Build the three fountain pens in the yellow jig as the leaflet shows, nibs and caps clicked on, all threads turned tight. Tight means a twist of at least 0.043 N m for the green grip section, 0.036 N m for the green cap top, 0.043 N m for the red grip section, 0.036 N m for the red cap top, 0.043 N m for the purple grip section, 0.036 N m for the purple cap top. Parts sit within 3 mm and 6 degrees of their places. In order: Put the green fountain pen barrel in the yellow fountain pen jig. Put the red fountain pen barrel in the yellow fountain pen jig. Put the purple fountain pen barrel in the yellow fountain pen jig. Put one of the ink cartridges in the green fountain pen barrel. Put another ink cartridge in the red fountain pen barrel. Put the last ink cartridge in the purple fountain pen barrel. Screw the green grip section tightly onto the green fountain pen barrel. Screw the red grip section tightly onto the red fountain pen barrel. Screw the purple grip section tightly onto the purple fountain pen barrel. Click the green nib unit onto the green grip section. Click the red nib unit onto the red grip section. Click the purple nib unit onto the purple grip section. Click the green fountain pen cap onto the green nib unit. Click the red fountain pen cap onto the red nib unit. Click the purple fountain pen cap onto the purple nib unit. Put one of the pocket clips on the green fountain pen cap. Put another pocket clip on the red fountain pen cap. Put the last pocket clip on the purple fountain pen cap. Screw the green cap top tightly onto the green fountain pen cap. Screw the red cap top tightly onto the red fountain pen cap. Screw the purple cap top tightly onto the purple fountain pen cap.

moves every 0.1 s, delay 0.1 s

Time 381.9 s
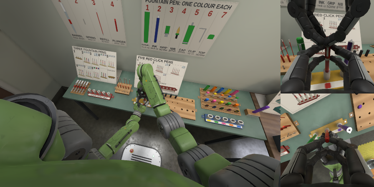C559 R507674352500600500579500438009t518488646i518513646m482506644r482495644e535621281 L509686355534502594594500466011t519515646i518488646m482487646r482514646e448646242

R497500506500554500500i501486495
R499500507500554500500i501486494
R500499507501554500500i501486494
R502500507501554500500i501486494
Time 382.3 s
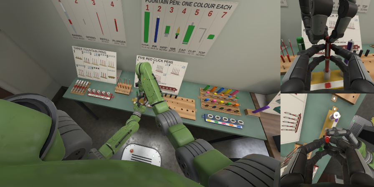C559 R505674356501600500500500400009t518488646i518513646m482506644r482495644e533621285 L509686355534502594594500466010t519515646i518488646m482488646r482514646e448646242

R504500507500554501500i501486494
R505499506500553501500i501486495
R506499505500553500500i501486495
R507499503500554500500i501486494
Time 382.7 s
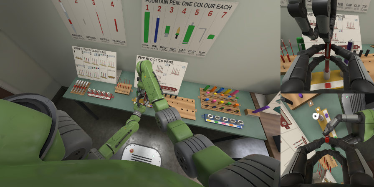C559 R506674359500600499436500423009t518488646i518513646m482506644r482495644e533621287 L509686355534502594594500466010t519515646i518488646m482488646r482514646e448646242

R508499502501554500500i501486494
R509500501501554500500i501486494
R509500499500554500500i501486494
R509499497500554500500i501486494
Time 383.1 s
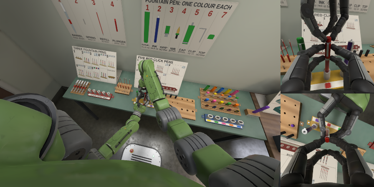C559 R509674360500600500400500492009t518488646i518513646m482506644r482495644e535622288 L509686355534502594594500466010t519514646i518488646m482487646r482514646e448646242

R508499496500553500500i501486494
R507500495500550500500t500508497i501489496m500494498r500506498
R504500496500533500500t500503499i500496499m500498499r500502499
R502499497500514500500t500499500i500501500m500501500r500499500
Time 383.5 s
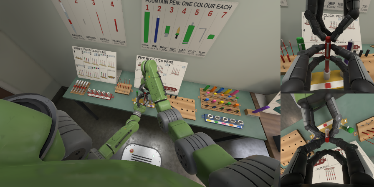C559 R513674359500600500428500569009t518488646i518513646m482507644r482494644e536624287 L509686355534502594594500466010t519514646i518488646m482487646r482514646e448646242

Rt500499500i500501500m500501500r500499500
R500500499500496500500t500498500i500502500m500502500r500498500
R498500501500477500500t500498500i500502500m500502500r500498500
R495499503500458500500t500496499i500505499m500506500r500493500
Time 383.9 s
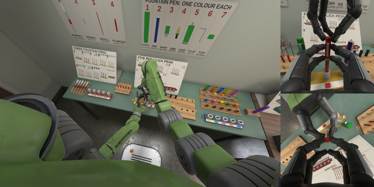C559 R513674359500600499428500569014t518485647i518515647m482509644r482492644e536624287 L509686355534502594594500466010t519514646i518488646m482487646r482514646e448646242

R493499503500448500500t500496500i500504500m500507502r500492502
R492499502500447500500i500502500m500507502r500492502
R491499499500446500500m500505501r500494501
R492498498501446500500m500504501r500496501
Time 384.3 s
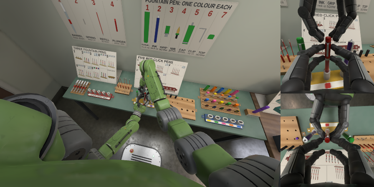C559 R510674360500600499400500501021t518481647i518519646m482516646r482484646e534621288 L509686355534502594594500466010t519514646i518488646m482487646r482514646e448646242

R493499496500446501500
R493499495500446501500
R494500493500446500500
R496500492500446500500
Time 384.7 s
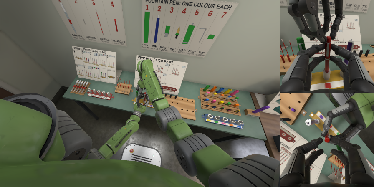C559 R507674359500600499423500436021t518481647i518519646m482519647r482481647e534621288 L509686355534502594594500466010t519514646i518488646m482487646r482514646e448646242

R497499491500447500500
R498499491500447500500
R500499491500446500500
R502499491500446500500
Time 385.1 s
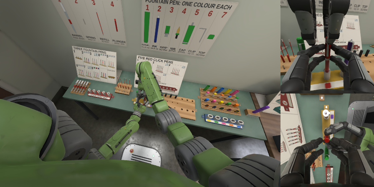C559 R505673356500600500502500400021t518481647i518519646m482519647r482481647e533621284 L509686355534502594594500466010t519514646i518488646m482487646r482514646e448646242

R503500491500447500500
R505500491500446500500
R506499492500446500500
R507499494500446500500
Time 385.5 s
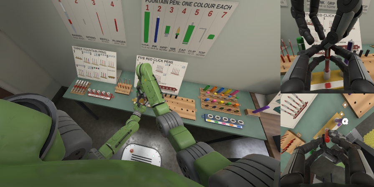C559 R506674353501600500565500424021t518481647i518519646m482519647r482481647e534621281 L509686355534502594594500466010t519514646i518488646m482487646r482514646e448646242

R508499496500446500500
R509500497500447500500
R509500499500447500500
R509499500500446500500
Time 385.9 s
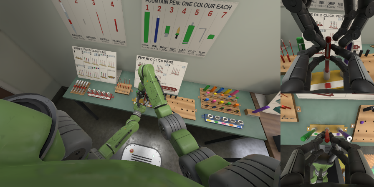C559 R510674351500600501600500504021t518481647i518519646m482519647r482481647e537619279 L509686355534502594594500466010t519514646i518488646m482487646r482514646e448646242

R508499501500446500500
R507499503500450500500
R505499502500467500500
R502499500500486500500
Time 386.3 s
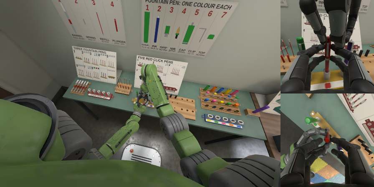C559 R513674352500600500575500566021t518481647i518519646m482519647r482481647e538617279 L509686355534502594594500466010t519514646i518488646m482487646r482514646e448646242

R500499499500496500500
R500500499
hold
hold
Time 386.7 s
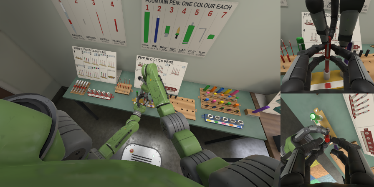C559 R513674352500600500566500575021t518481647i518519646m482519647r482481647e538617279 L509686355534502594594500466010t519514646i518488646m482487646r482514646e448646242

R500498499500501500500t500503500i500498500m500497500r500503500
R500498499500502500500t500505500i500496500m500495500r500505500
Rt500505500i500496500m500495500r500505500
Rt500505500i500496500m500495500r500505500
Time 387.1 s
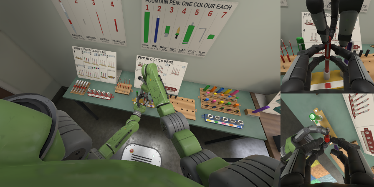C559 R513673352500600500567500574015t518485647i518516646m482516647r482484647e538617280 L509686355534502594594500466010t519514646i518488646m482487646r482514646e448646242

Rt500504500i500496500m500495500r500505500
R500500499500504500500t500501500i500495500
R497500497500522500500t500504498i500495498m500496498r500504498
R495499496500542500500t500508496i500490495m500491495r500509495
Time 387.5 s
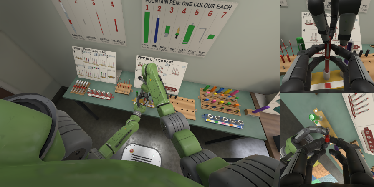C559 R513673353500600500569500572011t518487647i518514647m482511647r482489647e538617280 L509686355534502594594500466010t519514646i518488646m482487646r482514646e448646242

R493499496500552500500t500512495i500486494m500488494r500512494
R492499497500553500500i500486494
R492500498500553500500r500509496
R492500500500554500500
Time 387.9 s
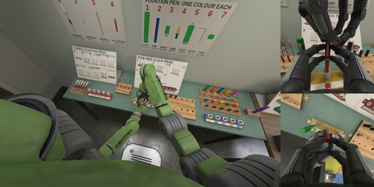C559 R510673351500600500599500512009t518488646i518513646m482506644r482494644e537619279 L509686355534502594594500466010t519514646i518488646m482487646r482514646e448646242

R493499502500554500500
R494499503500553500500
R494499504500554500500
R495499505500554500500
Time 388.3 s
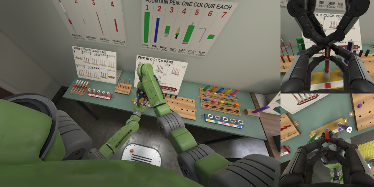C559 R506673353500600500571500430009t518488646i518513646m482506644r482494644e534621282 L509686355534502594594500466010t519514646i518488646m482487646r482514646e448646242

R497499506500554500500
R499499507501554500500
R501500507501554500500
R502500507500553500500
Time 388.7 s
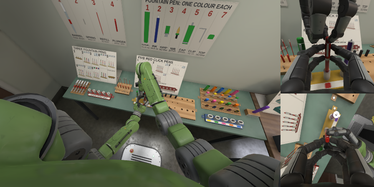C559 R505674356500600500499500400009t518488646i518513646m482506644r482494644e533621285 L509686355534502594594500466010t519514646i518488646m482487646r482514646e448646242

R503499507500553500500
R505499506500554500500
R506499505500554500500 Lm500507497r500490496
R507499503500554500500
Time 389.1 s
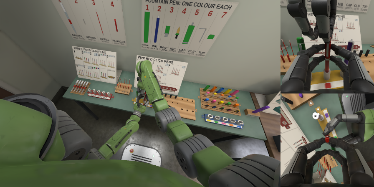C559 R507674359500600500428500430009t518488646i518513646m482506644r482494644e534621288 L509686355534502594594500466010t519514646i518488646m482487646r482514646e448646242

R508499502500554500500
R508499500500554500500
R508499499501553500500
R509499498501553500500
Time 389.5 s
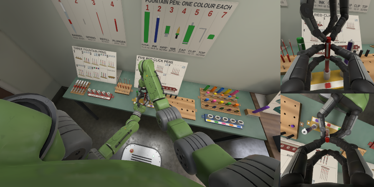C559 R509674360500600499400500493009t518488646i518513646m482506644r482494644e535622288 L509686355534502594594500466010t519514646i518488646m482487646r482514646e448646242

R508499496500554500500
R507499495500551500500t500508497i500489496m500494498r500506498
R505500496500533500500t500503499i500496499m500498499r500502499
R502499498500513500500t500499500i500501500m500501500r500499500
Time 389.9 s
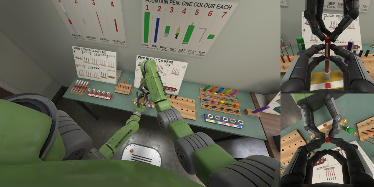C559 R512674359500600500424500565009t518488647i518513646m482506644r482494644e536624287 L509686355534502594594500466010t519514646i518487646m482487646r482514646e448646242

R501499498500503500500t500499500i500501500m500501500r500499500
R500500499500497500500t500499500i500502500m500502500r500498500
R498500501500478500500t500498500i500502500m500502500r500498500
R495499503500458500500t500495499i500505499m500506500r500494500
